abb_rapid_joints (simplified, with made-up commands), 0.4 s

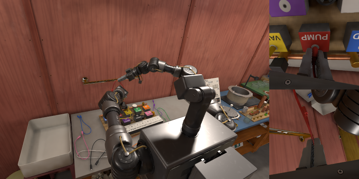R joints 108 15 -98 68 -33 20 98, 713 37 394, 36 76 -54, -90 43 0, 3. L joints 94 -5 -123 47 -52 12 136, 721 44 81, 32 -9 -94, 26 96 0, 11. Torso joints 720. Camera -231 407 922, 76 -41 -51, -43 -90 7
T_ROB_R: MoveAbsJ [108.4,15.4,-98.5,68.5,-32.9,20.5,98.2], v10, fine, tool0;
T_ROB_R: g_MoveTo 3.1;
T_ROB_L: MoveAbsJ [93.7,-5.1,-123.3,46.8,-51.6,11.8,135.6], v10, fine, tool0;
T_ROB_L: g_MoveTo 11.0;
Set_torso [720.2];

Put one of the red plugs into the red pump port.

T_ROB_R: MoveAbsJ [108.2,14.9,-98.7,67.1,-32.9,21.3,97.9], v20, fine, tool0;
T_ROB_R: g_MoveTo 0.0;
T_ROB_L: MoveAbsJ [91.8,-6.3,-124.4,43.6,-51.0,13.2,134.4], v40, fine, tool0;
T_ROB_L: g_MoveTo 0.5;
Set_torso [719.1];
